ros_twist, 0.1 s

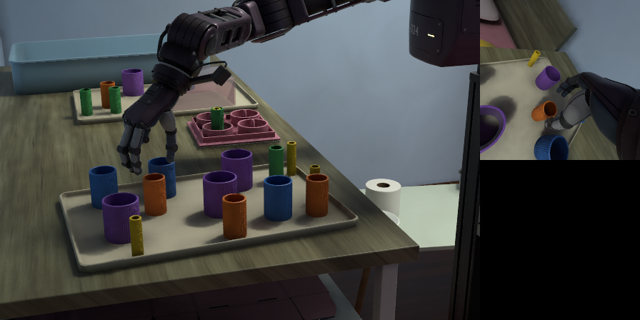R 625 105 92, 0 0 -100, 88 47 0, 53, tips 12 7 105, 20 72 106, 5 72 105, -9 34 56, -18 33 50. Base. Camera 745 1162 475, -22 -91 -34, -97 24 -2

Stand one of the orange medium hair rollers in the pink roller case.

twist: {linear: {x: 0.001, y: -0.007, z: -0.032}, angular: {x: 0.00, y: 0.00, z: 0.00}}
gripper: {position: 0.051}
thumb: {thumb_x: 0.000, thumb_y: 0.021, thumb_z: 0.000}
index: {index_x: 0.000, index_y: -0.021, index_z: 0.000}
middle: {middle_x: 0.000, middle_y: -0.026, middle_z: 0.000}
ring: {ring_x: 0.000, ring_y: 0.000, ring_z: 0.000}
little: {little_x: 0.000, little_y: 0.000, little_z: 0.000}
cmd_vel: {linear: {x: 0.000, y: 0.000}, angular: {z: 0.00}}
